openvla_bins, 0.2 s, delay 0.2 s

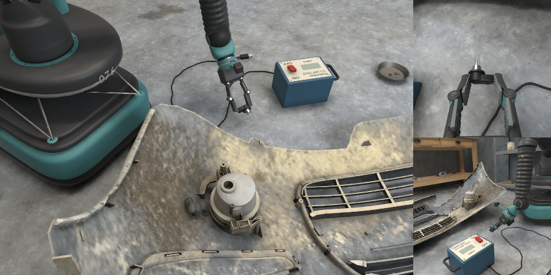R 115 -108 1144, 34 92 18, -91 37 -20, 38. Camera 855, -1 -66 -75

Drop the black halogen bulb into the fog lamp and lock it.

131 128 94 131 136 152 0
